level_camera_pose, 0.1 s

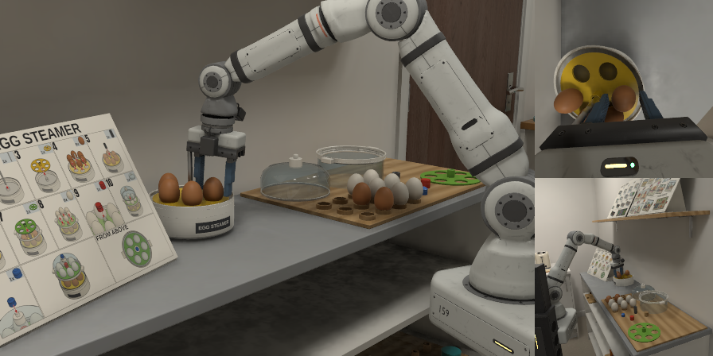R -110 381 1487, -8 100 3, 93 8 -36, 54. Base. Camera 477, 0 24 97, 100 0 0
R472595622492600503593508464054 B500500500

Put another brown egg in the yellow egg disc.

R472594622492600503593508464054
